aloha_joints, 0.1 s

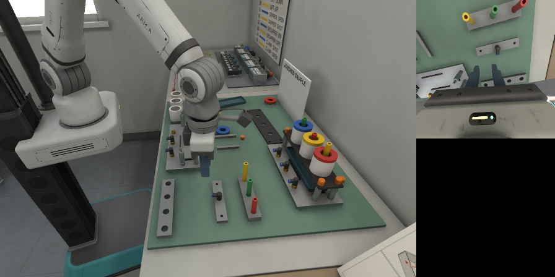R joints 54 32 103 1 45 -31, 378 -428 917, 0 1 -100, -39 -92 -1, 28. Torso joints 488. Base. Camera 260 -814 1302, 25 76 -59, 94 -33 -3
[0.935, 0.565, 1.794, 0.009, 0.785, -0.540, 0.26, 0.488, 0.000, 0.000, 0.000]

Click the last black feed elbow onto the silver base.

[0.950, 0.668, 1.661, -0.003, 0.816, -0.520, 0.26, 0.488, 0.000, 0.000, 0.000]
